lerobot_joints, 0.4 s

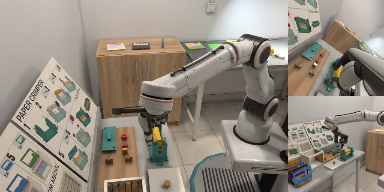R joints -41 27 72 -75 127 77, 556 269 117, -2 0 -100, 13 -99 0, 16, tips 21 41 177, 22 92 178, 9 63 95, -15 59 84, -31 57 76. Torso joints 302. Base. Camera 511 891 678, 8 -85 -53, -100 -9 -1
{"j1.pos": -40.6, "j2.pos": 27.3, "j3.pos": 72.1, "j4.pos": -75.5, "j5.pos": 127.2, "j6.pos": 76.7, "grip.pos": 11, "thumb_x.pos": 20.7, "thumb_y.pos": 40.7, "thumb_z.pos": 176.7, "index_x.pos": 21.9, "index_y.pos": 92.5, "index_z.pos": 178.4, "middle_x.pos": 9.3, "middle_y.pos": 62.7, "middle_z.pos": 95.0, "ring_x.pos": -14.5, "ring_y.pos": 59.0, "ring_z.pos": 84.1, "little_x.pos": -31.3, "little_y.pos": 57.4, "little_z.pos": 75.9, "t1.pos": 302.0, "forward.pos": 0.0, "left.pos": 0.0, "turn_left.pos": 0.0}

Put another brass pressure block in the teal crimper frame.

{"j1.pos": -35.7, "j2.pos": 39.5, "j3.pos": 57.6, "j4.pos": -76.9, "j5.pos": 126.6, "j6.pos": 73.8, "grip.pos": 15, "thumb_x.pos": 20.9, "thumb_y.pos": 37.7, "thumb_z.pos": 176.7, "index_x.pos": 21.2, "index_y.pos": 95.4, "index_z.pos": 178.4, "middle_x.pos": 8.3, "middle_y.pos": 63.3, "middle_z.pos": 101.9, "ring_x.pos": -14.5, "ring_y.pos": 58.0, "ring_z.pos": 91.9, "little_x.pos": -30.7, "little_y.pos": 56.2, "little_z.pos": 82.1, "t1.pos": 302.0, "forward.pos": 0.2, "left.pos": 0.0, "turn_left.pos": 0.0}
